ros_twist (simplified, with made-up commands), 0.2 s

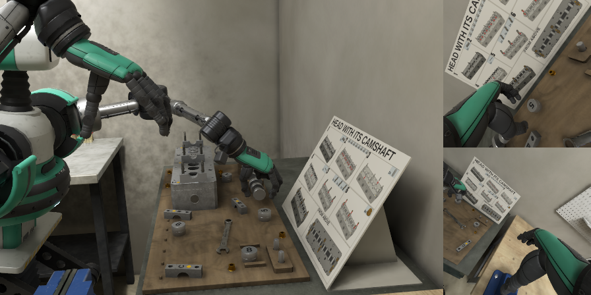R 351 -318 1214, 1 0 -100, 100 1 1, 96, tips 15 -12 123, 21 106 124, 4 106 125, -13 107 122, -28 104 102. L 610 89 937, 4 29 -96, -99 15 0, 47, tips 15 -16 125, 24 -78 126, 6 -78 125, -10 -40 66, -21 -39 59. Base. Camera 465 -941 1341, 5 97 -26, 100 -6 -5

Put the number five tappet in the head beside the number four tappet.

right_twist: {linear: {x: 0.000, y: 0.000, z: 0.000}, angular: {x: 0.00, y: 0.00, z: 0.00}}
right_gripper: {position: 0.096}
right_thumb: {thumb_x: 0.000, thumb_y: 0.000, thumb_z: 0.000}
right_index: {index_x: 0.000, index_y: 0.000, index_z: 0.000}
right_middle: {middle_x: 0.000, middle_y: 0.000, middle_z: 0.000}
right_ring: {ring_x: 0.000, ring_y: 0.000, ring_z: 0.000}
right_little: {little_x: 0.000, little_y: 0.000, little_z: 0.000}
left_twist: {linear: {x: 0.025, y: -0.046, z: -0.019}, angular: {x: 0.05, y: 0.00, z: -0.03}}
left_gripper: {position: 0.047}
left_thumb: {thumb_x: 0.000, thumb_y: 0.000, thumb_z: 0.000}
left_index: {index_x: 0.000, index_y: 0.000, index_z: 0.000}
left_middle: {middle_x: 0.000, middle_y: 0.000, middle_z: 0.000}
left_ring: {ring_x: 0.000, ring_y: 0.000, ring_z: 0.000}
left_little: {little_x: 0.000, little_y: 0.000, little_z: 0.000}
cmd_vel: {linear: {x: 0.000, y: 0.000}, angular: {z: 0.00}}
